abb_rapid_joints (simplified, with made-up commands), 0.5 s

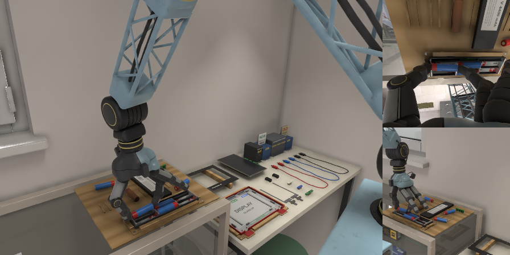R joints -50 38 -35 113 24 40 100, 613 199 44, -2 -11 -99, -15 -98 11, 63, tips 0 -48 177, 30 126 155, 0 38 178, -30 126 155. Torso joints 647. Camera 106 544 465, 65 -69 -31, -73 -69 1
MoveAbsJ [-49.7,38.3,-35.0,112.7,23.8,40.4,100.1], v10, fine, tool0;
g_MoveTo 62.5;
Set_thumb [0.0,-47.9,176.9];
Set_index [30.3,126.4,155.2];
Set_middle [0.0,37.9,178.2];
Set_ring [-30.3,126.4,155.2];
Set_torso [647.0];

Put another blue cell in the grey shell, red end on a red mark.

MoveAbsJ [-49.7,37.9,-35.0,113.0,23.8,40.4,99.9], v10, fine, tool0;
g_MoveTo 79.0;
Set_thumb [0.0,-56.4,176.9];
Set_index [30.3,125.9,155.7];
Set_middle [0.0,49.1,177.9];
Set_ring [-30.3,125.9,155.7];
